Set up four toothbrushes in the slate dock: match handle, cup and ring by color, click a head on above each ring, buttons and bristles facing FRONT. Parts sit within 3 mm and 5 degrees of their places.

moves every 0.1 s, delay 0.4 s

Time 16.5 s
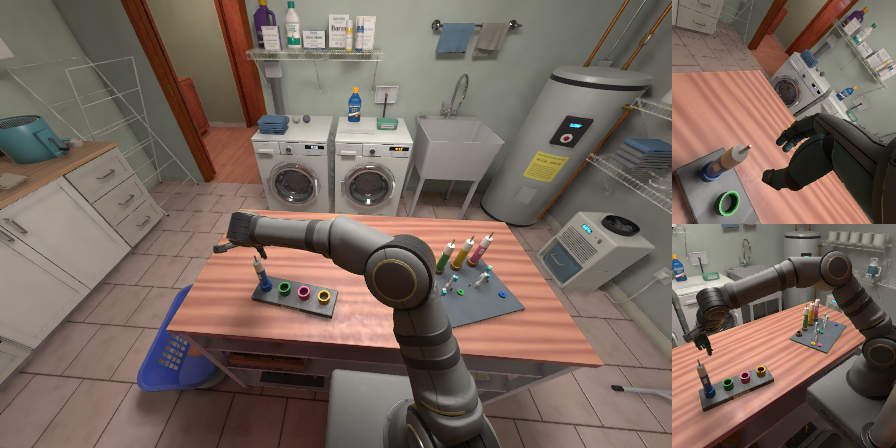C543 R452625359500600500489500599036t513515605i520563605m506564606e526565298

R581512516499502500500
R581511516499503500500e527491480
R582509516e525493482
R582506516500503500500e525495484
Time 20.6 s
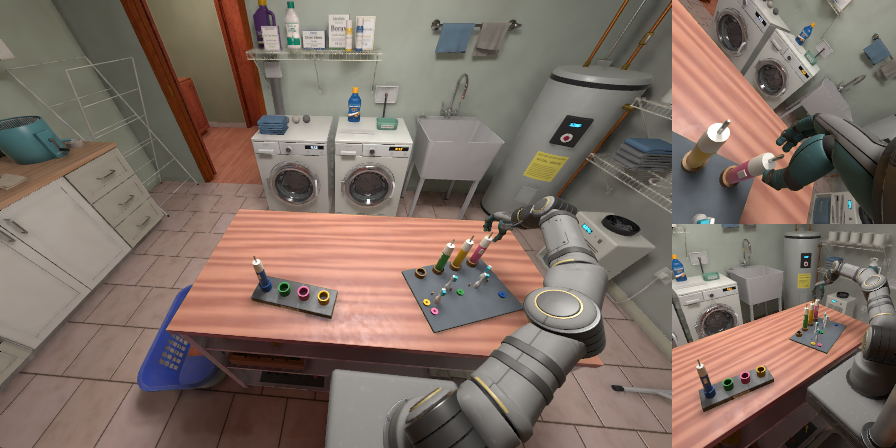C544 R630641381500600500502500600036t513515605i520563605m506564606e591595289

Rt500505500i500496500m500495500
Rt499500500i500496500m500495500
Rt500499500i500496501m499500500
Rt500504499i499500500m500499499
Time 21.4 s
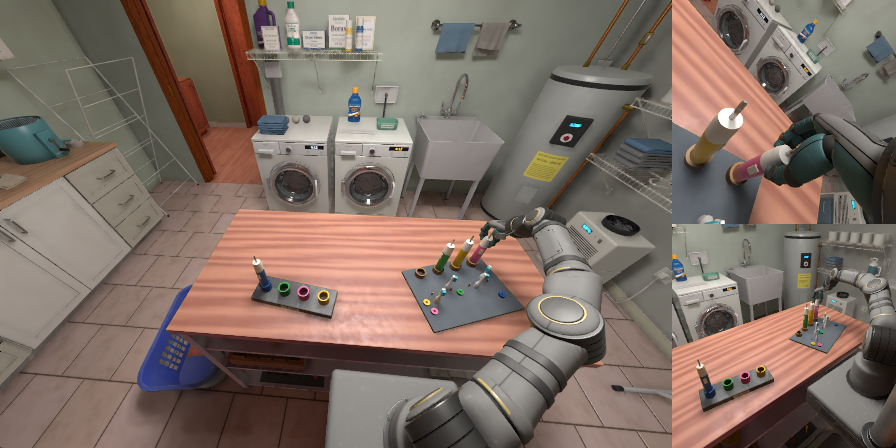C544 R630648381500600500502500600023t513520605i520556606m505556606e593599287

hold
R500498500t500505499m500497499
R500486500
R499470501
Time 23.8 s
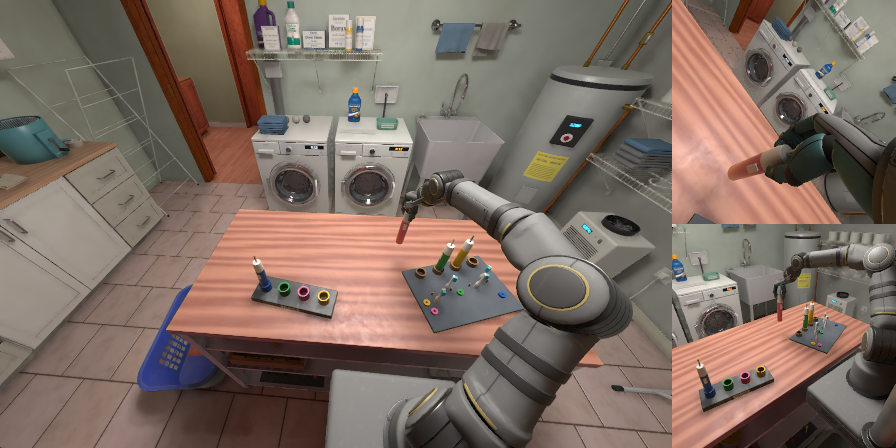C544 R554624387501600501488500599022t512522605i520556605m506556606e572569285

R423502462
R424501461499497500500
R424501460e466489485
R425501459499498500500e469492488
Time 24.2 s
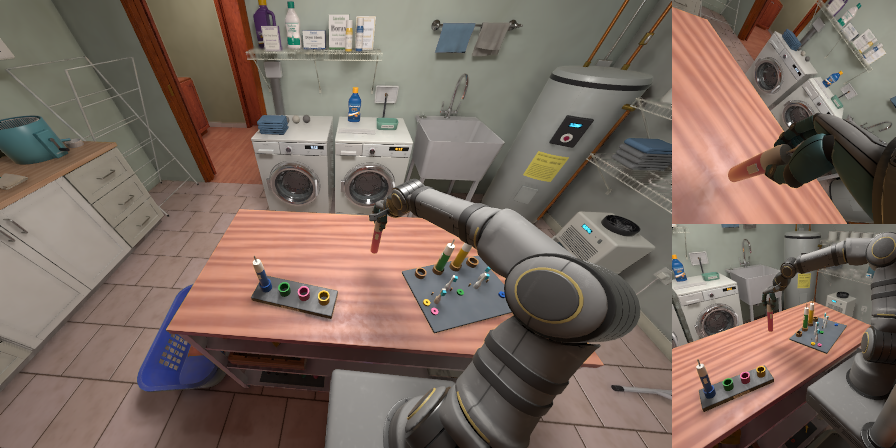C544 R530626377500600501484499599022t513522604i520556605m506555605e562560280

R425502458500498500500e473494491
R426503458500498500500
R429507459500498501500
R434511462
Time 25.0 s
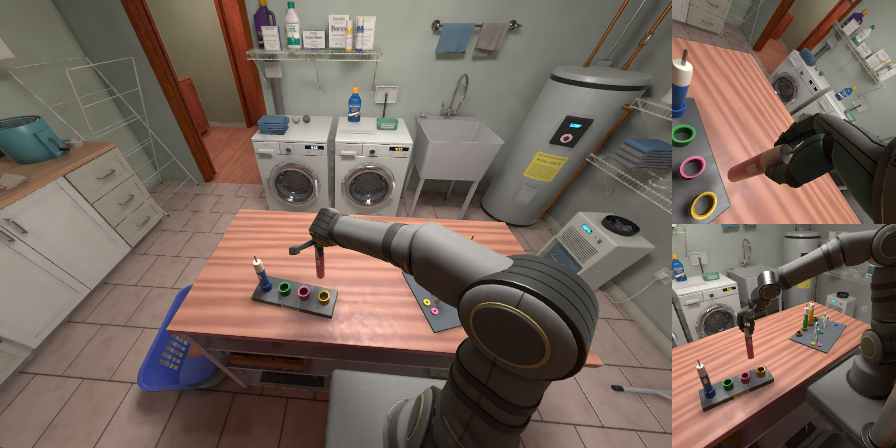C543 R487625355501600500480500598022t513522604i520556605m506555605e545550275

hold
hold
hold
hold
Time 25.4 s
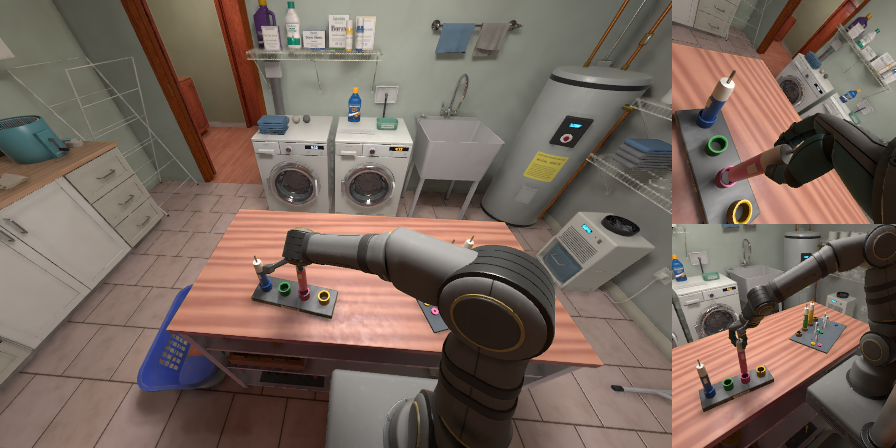C543 R475630349500600500479500598022t513522604i520556605m506555605e541552280

hold
hold
R502498501
hold
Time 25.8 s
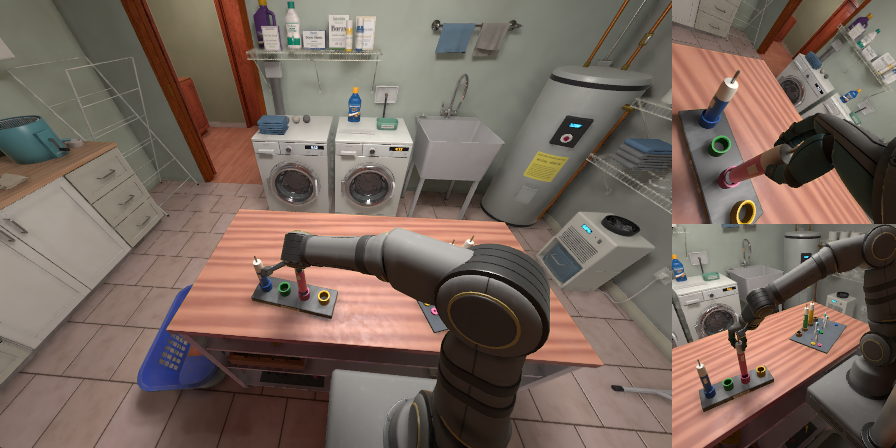C543 R474631348500600500479500598022t513522604i520556605m506555605e540552280

R502498501
hold
hold
R501501500500499500500
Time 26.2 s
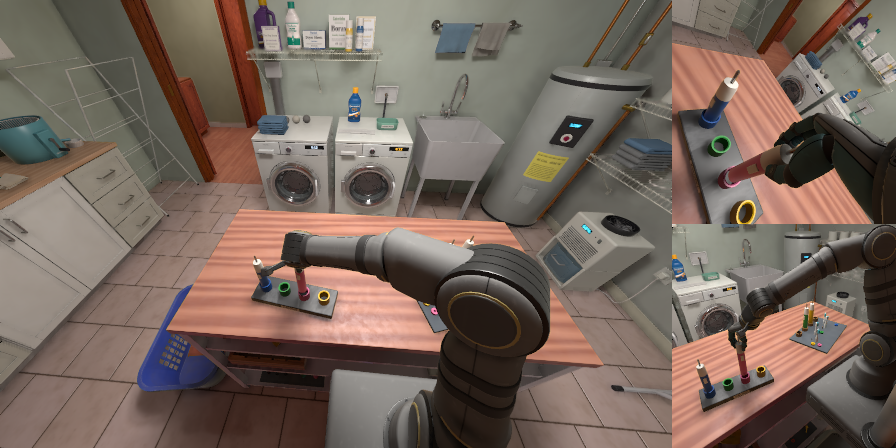C543 R474631348500600500479500598022t513522604i520556605m506555605e541552280

R501503500
R501507500
R501509500500499500500
R501513500
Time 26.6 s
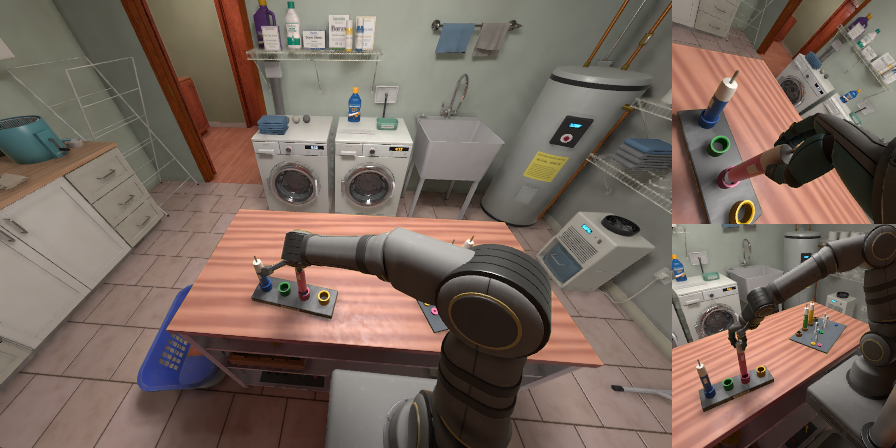C543 R475631348500600500479500598022t513522604i520556605m506555605e541552280

R501515500
R501517500
R500517500
R501517500
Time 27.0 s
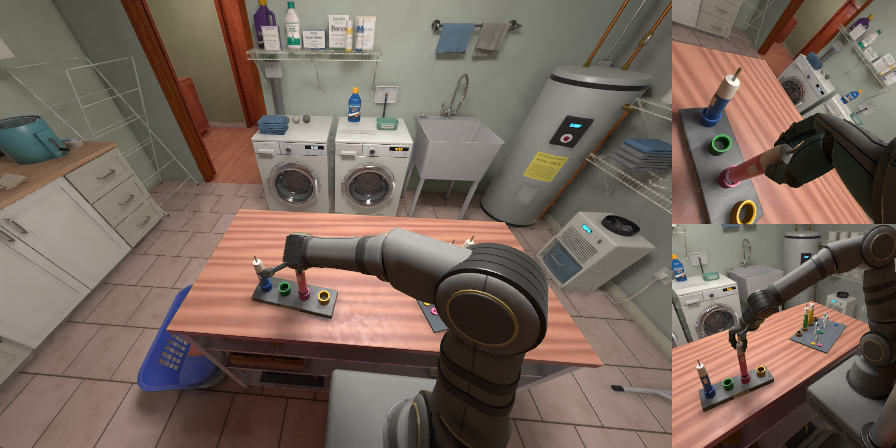C543 R475633348500600500478500598022t513522604i520556605m506555605e541552281

R501516500
R501512501
R501507500
hold
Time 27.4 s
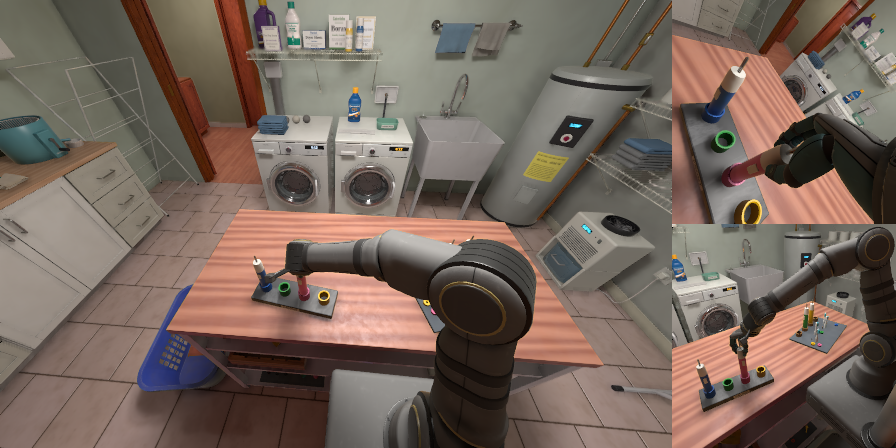C543 R475638348500600500478500598022t513522604i520556605m506555605e540553283

hold
hold
hold
Rt500503500i500499500m500498500
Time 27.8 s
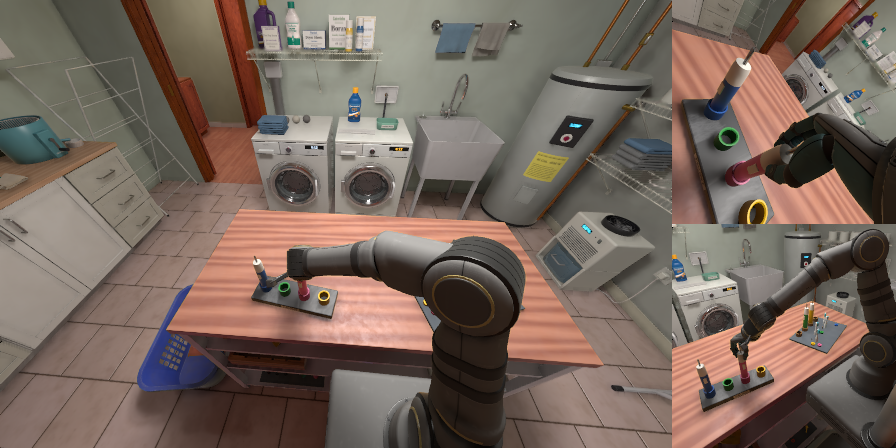C543 R474642348500600500478500598022t513522604i520556605m506555605e539554285

Rt500500501i500500501m500499500
Rt500499500i500501500m500501500
Rt500499500i500502500m500502500
Rt500498499i500503499m500503499
Rt500497500i500503500m500503500
Rm500504500
hold
Rt500499500i500501500
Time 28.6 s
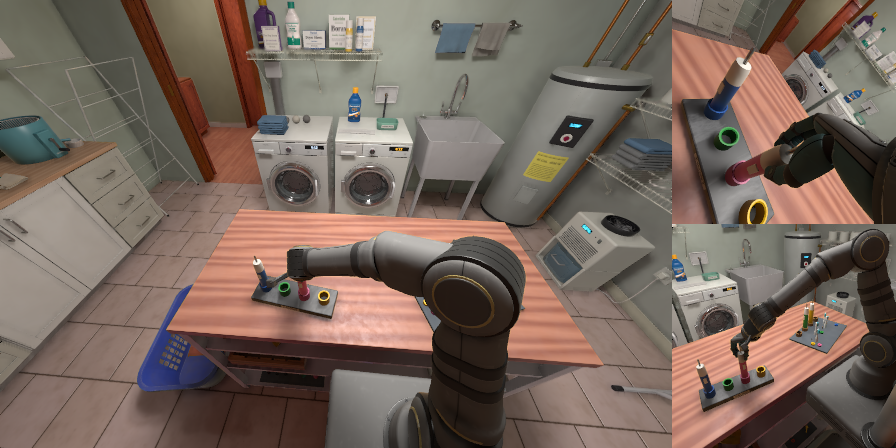C543 R475642348500600500478500598025t513520605i520558605m506557605e539554285

hold
R502493501t500498500i500503500m500502500
R503481502499501500500
R509470504500504500500
R518466508500509500500
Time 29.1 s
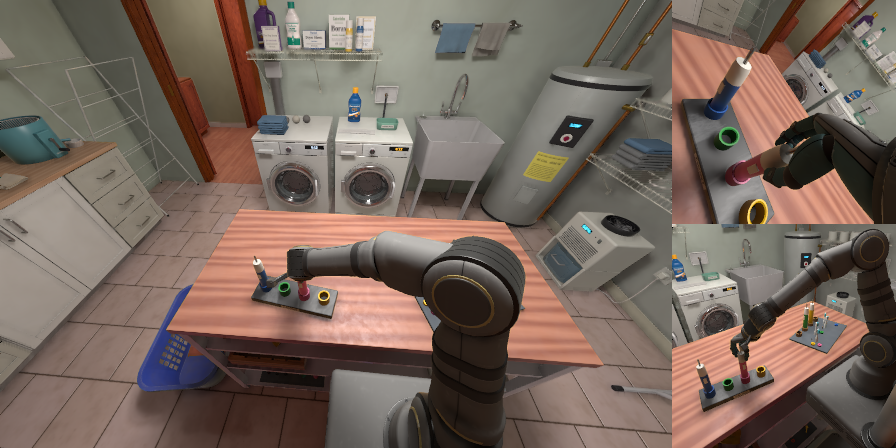C543 R475642348500600500478500598031t513517605i520560605m506561605e539554285

R530470514500516500500
R544480520500523500500
R556492526499529500500e507498494
R563502529500532500500e508501502
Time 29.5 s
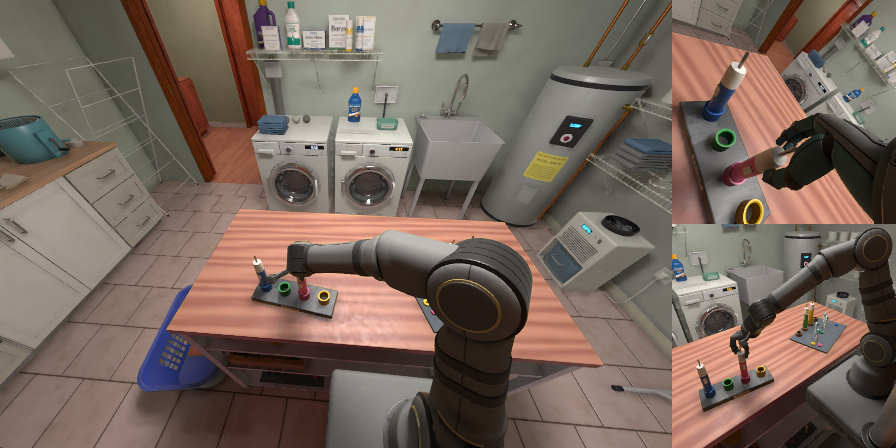C543 R475638349500600500479500598035t513516605i520563605m506563605e540553283

R567508531500534500500
R569510532500535500500
R570509531500535500500
R571507531500534500500
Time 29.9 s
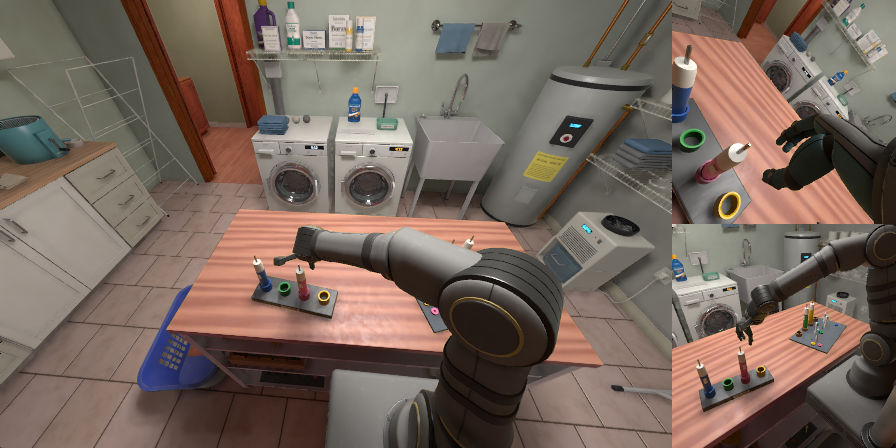C543 R486631354500600500499500600035t513516605i520563605m506563605e541551278

R573504530500533500500
R574500528500531500500
R576496526501529500500
R578492522501527499500e517506510
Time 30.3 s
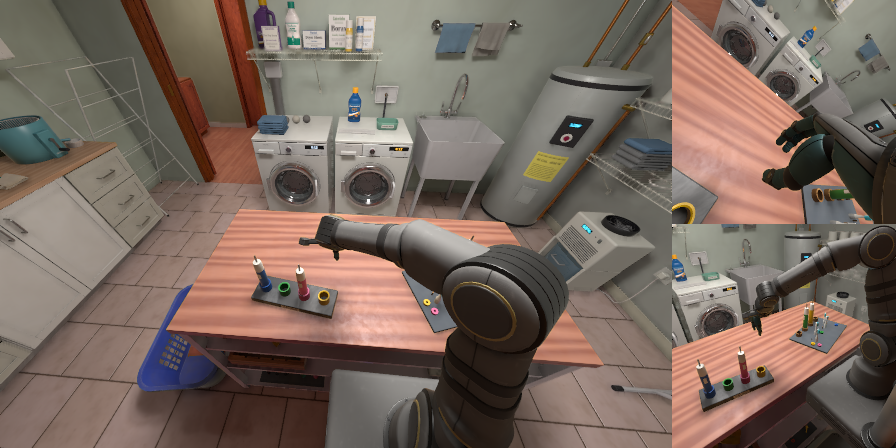C543 R507633363500600499535501594035t513516605i520563605m506563605e544552281

R580490518500524499500
R581487513500521500500
R582487509500519500500
R582486505500517500500
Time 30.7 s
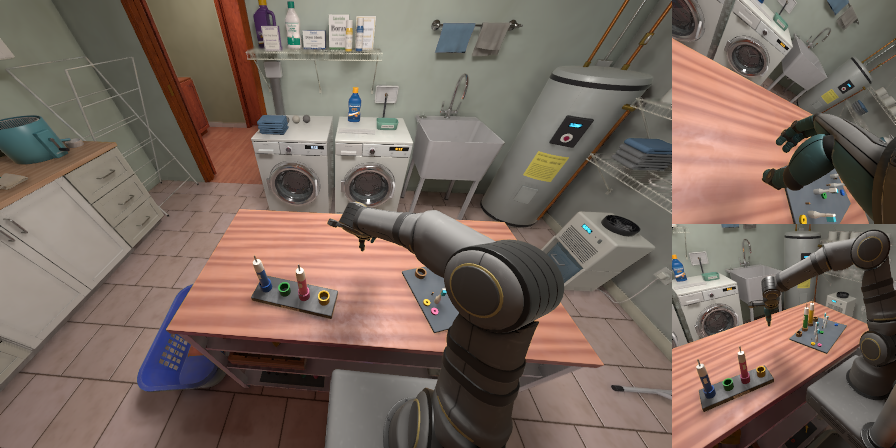C544 R525637370499600500564501577035t513516605i520563605m506563605e544558284

R583487501500515500500
R583488499500513499500
R581490496500512499500
R578494495500510499500e521506499
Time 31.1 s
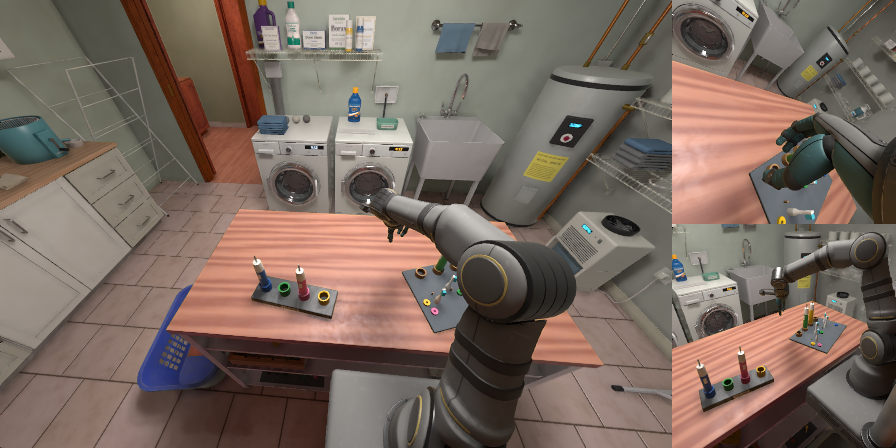C544 R550634374499600500580501559035t513516605i520563605m506563605e549560285

R567500495500508500500
R552507496501506500500
R533510497
R518508498
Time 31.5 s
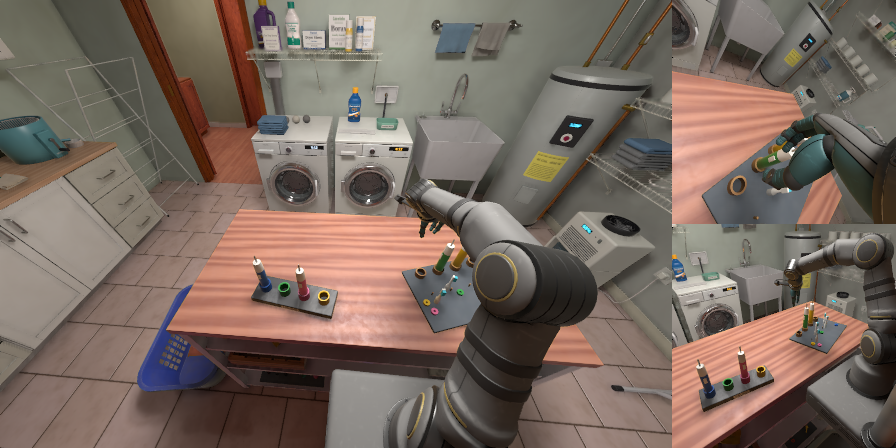C544 R575630375499600500589501546035t513516605i520563605m506563605e554560285

hold
hold
hold
hold
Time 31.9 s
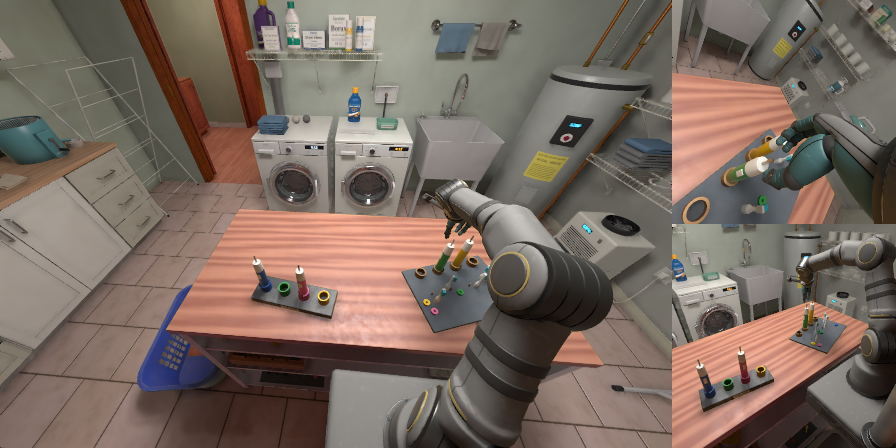C544 R593631373499600500592501540035t513516605i520563605m506563605e560562285

hold
hold
hold
hold
R499500500
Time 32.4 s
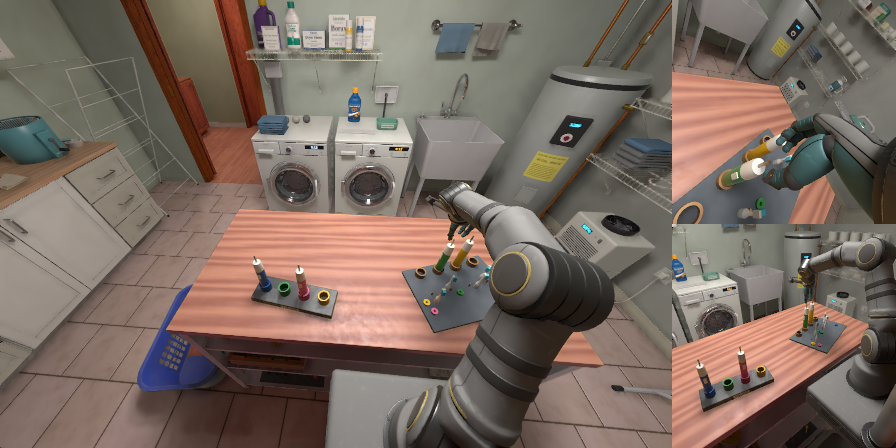C544 R594632373500600501592500539035t513516605i520563605m506563605e560563285

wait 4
R501508501499500500500
R501517501
R501530501
R501537500
R500538500
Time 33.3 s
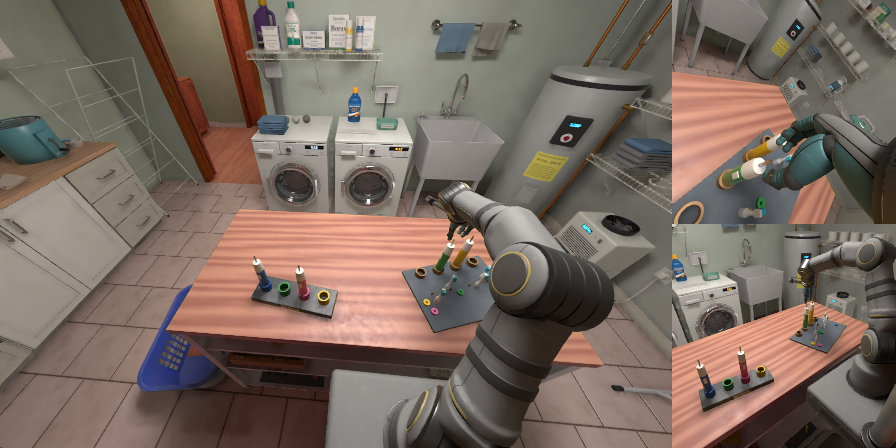C544 R594632373500600501592500539035t513516605i520563605m506563605e560563285

R501533500t500504500i500497500m500497500
R500523500t500506500i500495500m500495500
R500513500t500506500m500495500
Rt500506500i500495500m500495500
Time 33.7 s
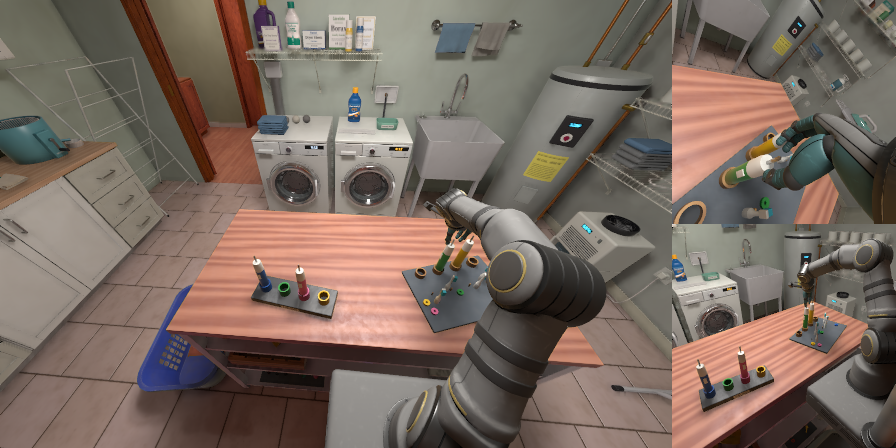C544 R594639373500600500592501539035t513516605i520563605m506563605e561564288

Rt500505500i500495500m500495500
Rt500499500i500495500m500499500
Rt500501499i500499500m500499499
Rt500506498i499499499m500497499
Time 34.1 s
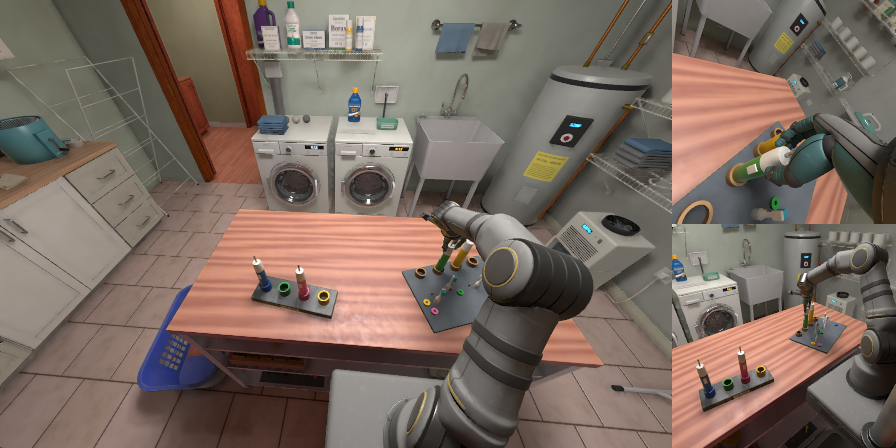C544 R594648373500600500592501539026t513521605i520559605m506559605e562566290

Rt501509498
Rt501507499
Ri500498500
Rt500506499
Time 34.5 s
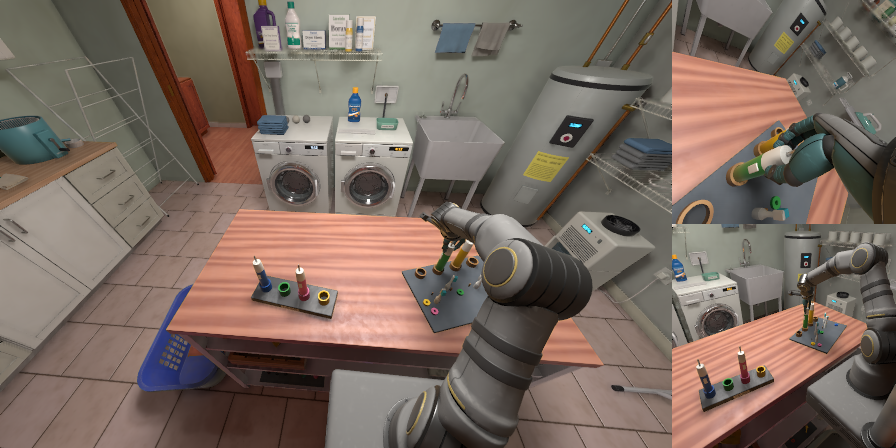C544 R594648373500600500592501539023t513521605i521555605m506557605e562567290

hold
R500498500
R500487500
R499474500
R493463500500499499500
R483461500500497499500e492488486
R465469500500493500500
R448481500500490500500
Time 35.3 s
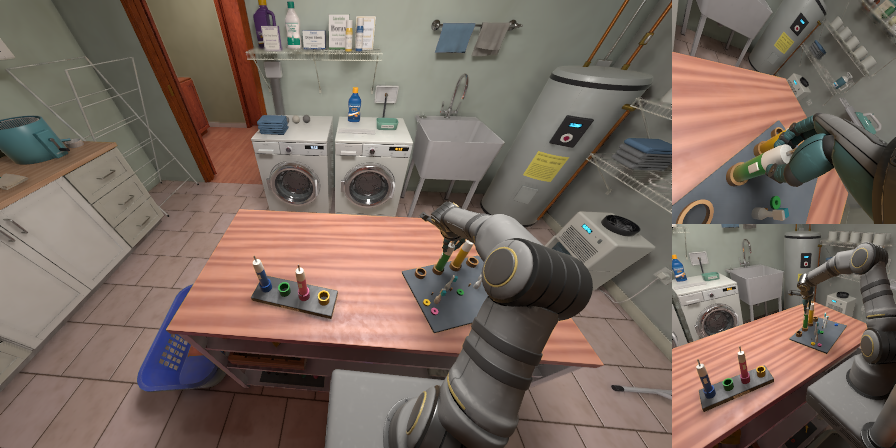C544 R594648373500600500592501539021t513523605i520556605m506557606e562566290

R433494499500487500500
R424503499500485500500
R420509498500483500500
R417511498500482500500
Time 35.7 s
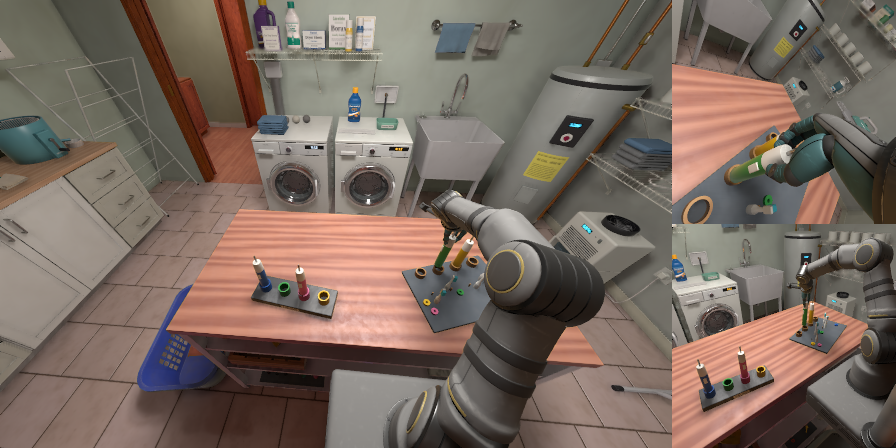C544 R590637373500600500591500542021t513523605i520556605m506557606e559563286

R416510497500481500500e484497501
R416508496500481500500
R416504496499480501500
R416500495500479501500
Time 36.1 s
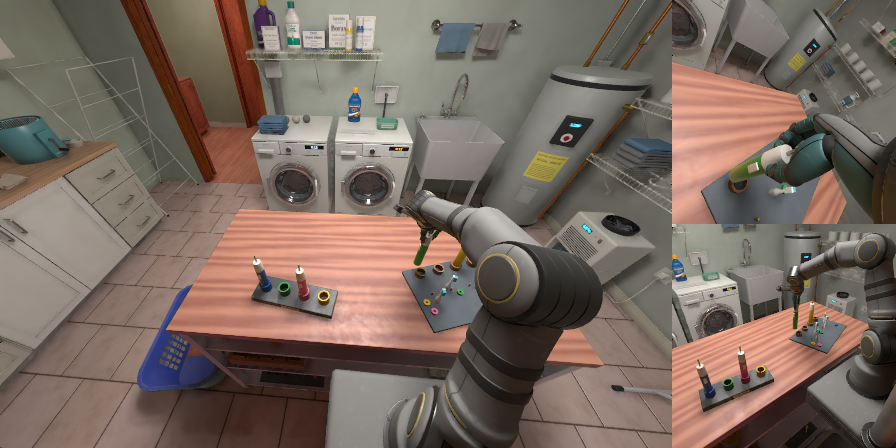C544 R569636373500600500584500554021t513523605i520556605m506557606e553559284

R416496494500478501500
R417493492500477500500
R418490490500476500500
R418488489500475500500e488503505
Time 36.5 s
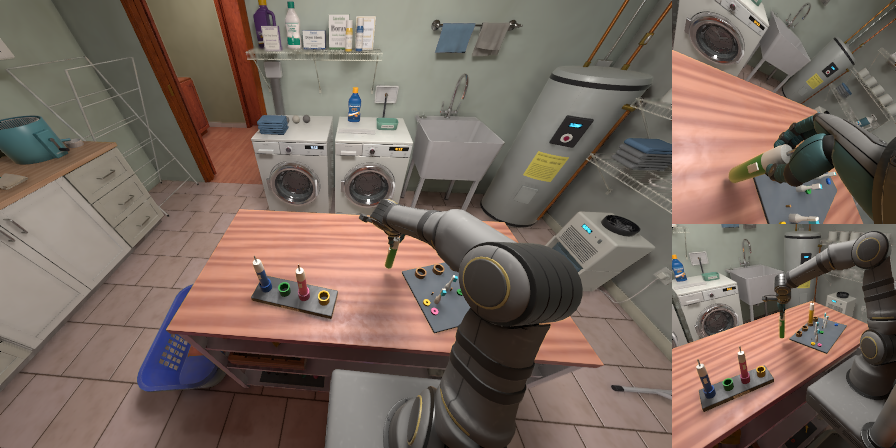C544 R543639372501600500571499570021t513523605i520556605m506557606e548559284

R419487486500474501500e489503506
R420487484500473501500
R422487480500471501500t501505499i499497499m499496498
R423489477500469500500
